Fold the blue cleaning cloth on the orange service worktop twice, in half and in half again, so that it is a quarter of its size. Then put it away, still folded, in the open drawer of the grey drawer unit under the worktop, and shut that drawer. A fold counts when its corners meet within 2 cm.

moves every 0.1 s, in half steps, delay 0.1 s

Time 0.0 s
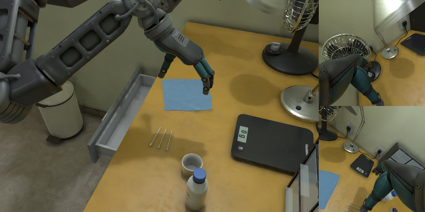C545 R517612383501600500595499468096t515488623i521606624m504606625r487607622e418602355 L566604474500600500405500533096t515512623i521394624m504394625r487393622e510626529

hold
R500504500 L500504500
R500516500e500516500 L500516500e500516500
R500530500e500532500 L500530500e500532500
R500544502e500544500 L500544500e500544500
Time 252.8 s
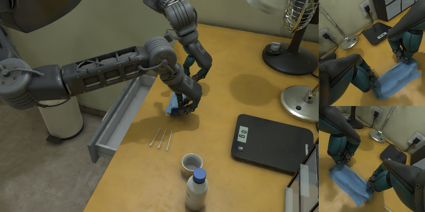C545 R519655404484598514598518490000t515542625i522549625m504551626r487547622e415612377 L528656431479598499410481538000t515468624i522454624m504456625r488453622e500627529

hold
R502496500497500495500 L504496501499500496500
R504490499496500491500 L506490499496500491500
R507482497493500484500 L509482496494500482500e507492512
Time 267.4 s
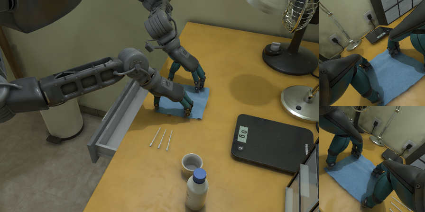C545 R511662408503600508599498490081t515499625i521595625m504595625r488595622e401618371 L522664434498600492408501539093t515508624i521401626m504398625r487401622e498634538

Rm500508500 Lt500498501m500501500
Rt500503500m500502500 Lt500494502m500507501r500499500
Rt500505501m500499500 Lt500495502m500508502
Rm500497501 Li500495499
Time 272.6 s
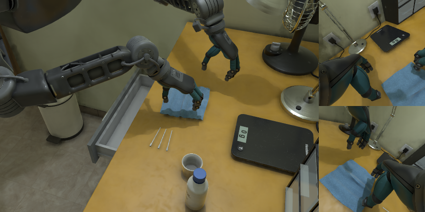C545 R518653405503600508599498489074t515503624i521591625m504592625r488591622e407614372 L546649432481598500409482538067t515494624i521412625m504412626r487412622e503617524

R520526492500502500500t500509500i500495500 L439546496491500479500
R516526493t500498500i500501500 L446544495492500482500
R514526495 L455542500493498484500
R507526497 L467536500496500491500
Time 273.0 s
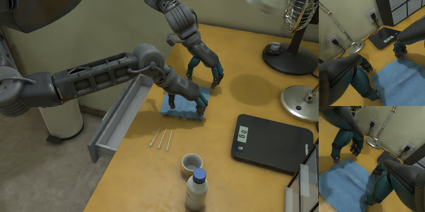C545 R522658404503600508599498488066t515508625i521587625m504589625r488589622e409616374 L535658431496600493407498537067t515494624i521412625m504412626r487412622e500628532

R500524500 L479530503499500496500
R498518501 L489520504
R498514500 L493514503
R498508500
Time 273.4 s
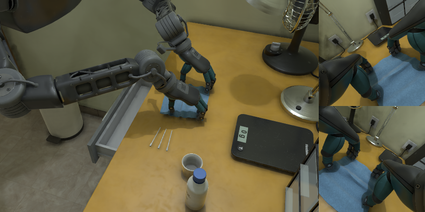C545 R522662404503600508599498488069t515505625i521589625m504589625r488589622e409618375 L531663432499600492407502537067t515494624i521412625m504412626r487412622e498632535

L498504500
hold
Lm499500500
Rt500494500i500506500m500507500r499506500 Lt500506500i500494500m499494500r500494500
Rt500489500i500509500m500512500r499509500 Lt500513500i500490500m499487500r500489500
Rt500488499i500508500m500513500 Lt501514499i500491500m500485499
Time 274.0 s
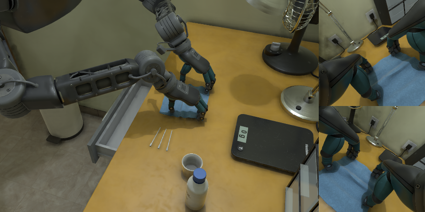C545 R522662404503600508599498488072t515503625i521590625m504590625r488591622e409619375 L531663432499600492407502537069t515495624i521411625m504412625r487411622e498632535

Rt500491499m500510500 L500504502t501511499m500489499
Lm500493499
Rm500505500 Lm500502500
Rt500505501i500498500m500499500r500495500 Lt499494502i500503501r500504500
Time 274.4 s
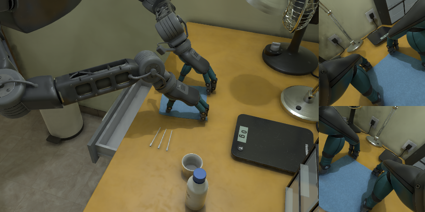C545 R522662404503600508599497488094t515491624i521598625m504601625r487598622e409619375 L531664432499600492407502537096t516510624i521402625m504396625r487401622e498633535

Rt500513502i500494501m500495500 Lt499484503i500507501m501506501
R498506500t500520503i500491502m500493501 Lt499494501i500502500m500502500r500504500
Rt500519502i500491501m500493501 Lt499489502i500504501m500504501
R498508501t500511501i500496500r500499500 Lt500484501i500508500m500506500r500502500
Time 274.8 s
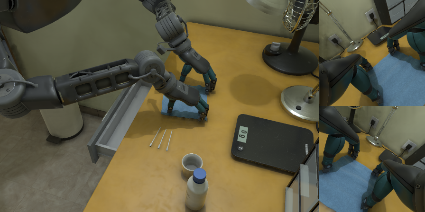C545 R522662404503600508599498488081t515499625i521593626m504598625r487594622e409619375 L531664432498600492407501537083t516502626i521407626m504401625r487405622e498632535

Rt500503500i500501499m500499500 Lt500487501i500506500m500504500r500502500
Rt500498499i500504499r500498500 L500506502t500493501i500502500r500502500
Rt500497499r500497500 Lt500499499m500501500r500504500
Rt500497499 Lt500502499i500499499
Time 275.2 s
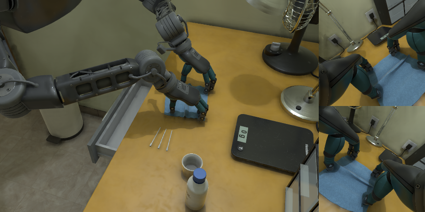C545 R522662404503600508599498488072t515505626i521590626m504594626r487593622e409618375 L531663432498600492407501537070t515494626i521412626m504406625r487408622e498632535

Rt500497499i500501500r500498500 Lt500502499i500499499
R496506501t500494500i500504500m500503500r500503500 L498504501t500504499i500497499m500499500r500498500
Rt500490499i500509500m500508500r500509500 Lt499508499i500493500m500496500r500493500
Rt500487498i500510499m500511500r500514500 Lt499510499i500491500m500494500r500490500
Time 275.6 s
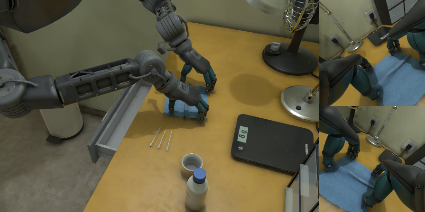C545 R522662404503600508599498488077t515502625i521593626m504594625r487591622e409619375 L531663432498600492407501537072t516496625i521410626m504407625r487410622e498632535

Rt500490498i500507499m500509500r500512500 Lt500508499i500493500
Rt500492498i500504499m499507500 Lt500506499
Rt500497499
Rt500499500m499503500 Lt500503500
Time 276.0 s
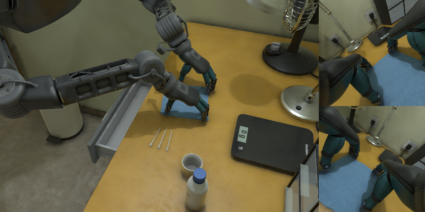C545 R522662404503600508599498488096t515488623i521604625m504605625r487605622e409619375 L531664432499600492407502537089t515505624i521401626m504401625r487401622e498632535

Rt500501501
hold
Lt499500500
Rm499500500 Lm500501500r500503500
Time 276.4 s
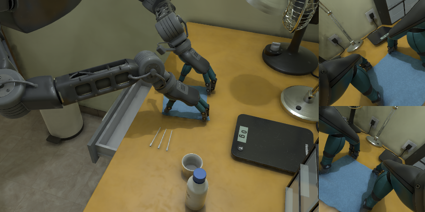C545 R522662404504600508599497488096t515488623i521605625m504607625r487606622e409619375 L531664432499600492407502537092t516508624i521401626m504401625r487400622e498632535

Rm500499500 Lt499494501i500503500m500502500r500506500
L500500502t500490502i500505501m500503500r500505500
R500496500e504492499 L500494502t500490502m500503500
R498488500m500498501e503488497 L500486500t500494501r500502500
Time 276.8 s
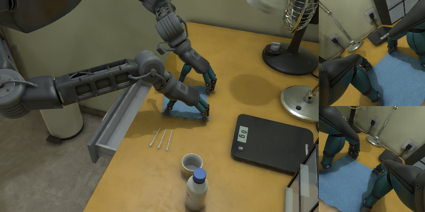C545 R522662404504600508599497488096t515488623i521605625m504607625r487606622e409619375 L530664432499600492407501537086t515504625i521404626m504403625r487405622e498632535

R498476500e499484494 L498476500t499500500i500499500
R498466501m500499500 L494466501t499508498i500495499m500497500r500494500
R498458501 L491460504e510484502
R495460503 L489460504m500497500e510484502
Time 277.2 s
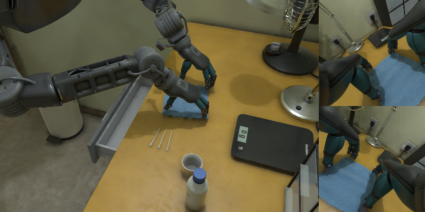C545 R522658404503600508599498488096t515488623i521605625m504605626r487606622e409616374 L530659432499600492407502537082t515501626i521404626m504404625r487406622e499631535

R493468503 L489468504
R496476501 L489478502
R498488500 L496488501
R500496500
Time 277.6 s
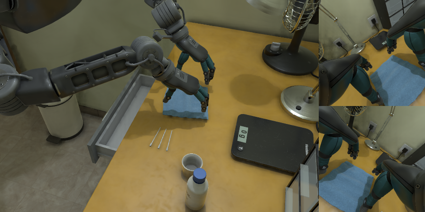C545 R521651404503600508599498488096t515488623i521605625m504605625r487606622e409613373 L528652433499600492407502537090t515506624i521401626m504401625r487400622e501629535

L500498500
hold
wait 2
R500504500t500515501i500488501m500488500r500489500 L500504500498498500500t500488500i500511500m500512500r500511500
R500508500 L498508501498496500500
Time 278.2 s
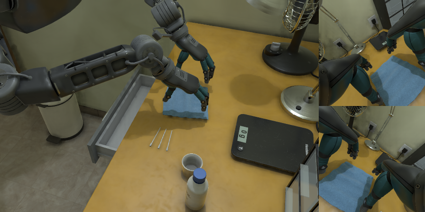C545 R521651404503600508599498488096t515488623i521605625m504605625r487606622e409613373 L528652433499600492407502537090t515506624i521401626m504401625r487400622e501628535

R500516500500498498500i500488500m500488500r500490499 L493516504498492500500t500489500i500510500m500512500r500511500
R500520502502498499500t500506501i500491500m500488500r500489499 L491520504498488501500t500490500i500510500m500512500r500511500
R500522500502498499500t500503499i500490500m500488500r500489500 L491524504498486501500t500489500i500511500m500512500r500512500
R502522500502498499500t500501498i500490500m500488500r500487500 L491522504498486500500t500490500i500510500m500511500r500512500
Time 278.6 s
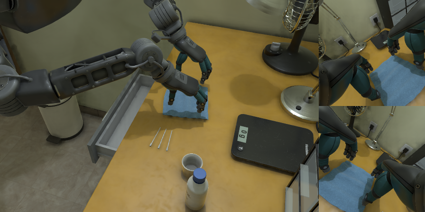C545 R521654405503600509599498489069t515505626i521589626m504590625r487592621e408615373 L527654433499600491405502532062t515492625i521415626m504416625r488415622e500630535

R502524500t500507499i500490500m500488500r500488500 L493524504498488500500t500492500i500505500m500505500r500505500
R500526502502498500500t500509500i500496500m500495500r500494500 L495526503498492500500t500498500i500505500m500502500r500503500
R500526500t500510500i500495500m500495500r500495500 L498528501500496500500t500497500m500501500
R500524500t500499500m500499500r500497500 L500526500500498500500i500504499
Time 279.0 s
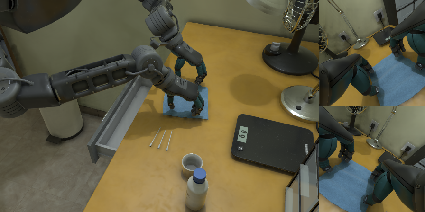C545 R521658405504599510599497490051t515511625i521577626m504575625r487577621e408617374 L525659434500599489403503524041t515482625i521425626m504426625r488425622e498633535

R500520500t500507499i500492499m500495499 L500520500t501492499i500505499m500503500
R500514500t500504500i500498500m500499500 L500514500t500499500i500499500m501500500
R500508500t500505500 Lt500501500i500498500m500499500
Rt500505499i500497499m500499500r500492500
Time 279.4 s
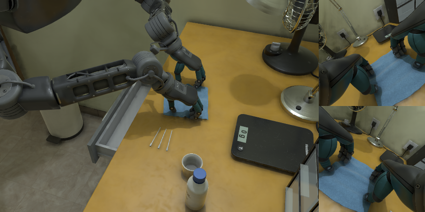C545 R521662405504599510599497490039t515517624i521571625m504572625r487574621e408618374 L525663434500599489403503523033t515477624i521429625m504428625r488426622e497635535

Rt500512498i500491498m500496499
Rt500513497i500491498r500493500 Lt500502500
R498504501500500500500t500507499i500495500m500497500r500496500 Lt500503500
Rt500503500i500498500m500498501r500497500
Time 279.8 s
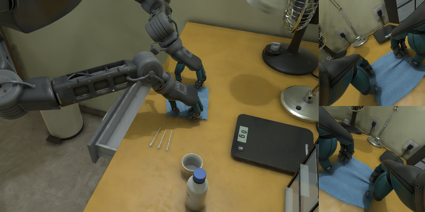C545 R521662405504599510599497490025t515527623i521565624m504569624r487567622e408619374 L525663434500599489403503523036t515478624i521427625m504427625r488426622e497635535

Ri500498500m500497500r500497500
Rt500502500i500498500m500497501r500497500
Rt500496501i500503501m500503501r500503501
Rt500485502i500515502m500514502r500515501
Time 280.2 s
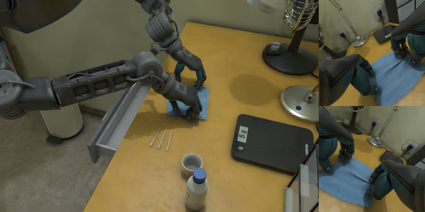C545 R521662405504599510599497490018t516530623i521562624m504565624r487563622e408619374 L525663434500599489403503523038t515480624i521427625m504427625r488426622e497635535

Rt500478502i500523501m500517502r500521500
Rt499479501i500520500m500518501
Rt499483500m499516500r500512499
Rt499487499m499514500
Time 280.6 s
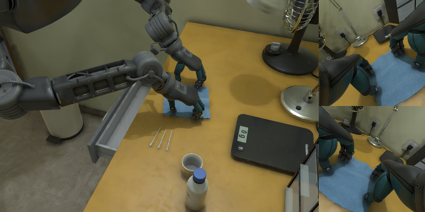C545 R521662405504599510599497490053t516513625i521583626m504580625r487582622e408619374 L525663434500599489403503523038t515480624i521427625m504427625r488426622e497635535

Rt500490499
Rt500493499m500506500 Lt501501501
Rt500497500i500499500m500504500r500498500
Rt500505500i500497500m500499500r500495500
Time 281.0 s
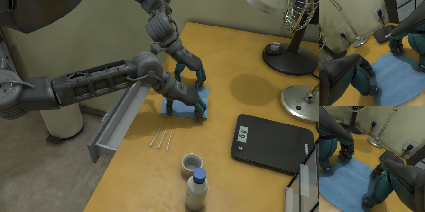C545 R521662405504599510599497490070t515503624i521587625m504590625r487588622e408619374 L525663434500599489403503523038t515480624i521427625m504427625r488426622e497635535

Rt501512500i500494500m500496500
Rt501517500i500492500m500494500
Ri500493500m500494500r500497500
Rt500508500i500495500m500494500r500494500
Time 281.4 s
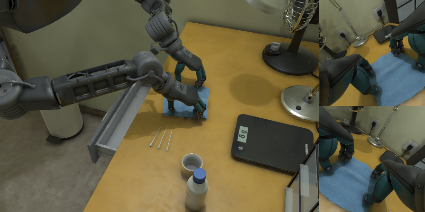C545 R521662405504599510599497490054t516515624i521580625m504587625r487583622e408618374 L525663434500599489403503523038t515480625i521427625m504427625r488426622e497635535

Rt499503500i500496500m500494500r500493500
Rm500495500r500493500
Rt499500500i500498500m500496500r500495500
Rt499501500i500498500r500496500
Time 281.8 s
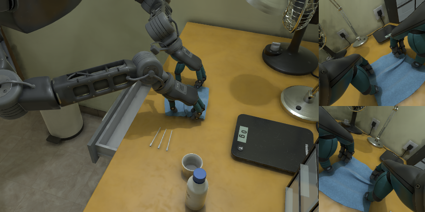C545 R521662405504599510599497490044t516519624i521575625m504580625r487575622e408618374 L525663434500599489403503523038t515480625i521427625m504427625r488426622e497635535

Ri500498500m500497501r500497500 Lt500501499
Rt499502500
R498504500499500504500t499498500i500503500m500501500r500503500
R498504500501500506500t500491500i500511500m500508500r500512501
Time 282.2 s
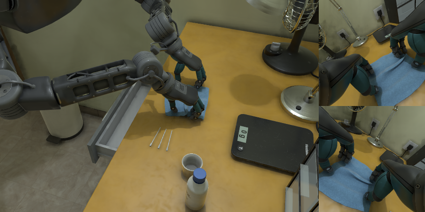C545 R521662405504599510599497490041t515519624i521573625m504578625r487572622e408618374 L525663434500599489403503523038t515480624i521427625m504427625r488426622e497635535

R500504500501500506500t500485500i500516500m500512500r500514501 Lr500503500
Rt500487500i500513500m500512501r500514500 Lt500496500i500502500m500501500r500506500
Rm500510501r500509499 Lt501491499i500504499m500503499
Rm500508501 Lt501490499i500505500
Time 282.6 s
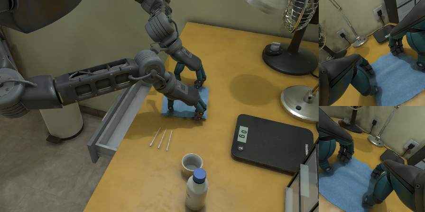C545 R521662405501599510600500490068t515505624i521589625m504587625r487588622e409618375 L525663434500599489403503523036t515479624i521428625m504427625r488430622e497635535

Lt500494499i500503500r500502500
R498506500 Lt500499500m500502500r500502500
Rt500499500 Lt499502501m500502501r500503500
Lt499503501
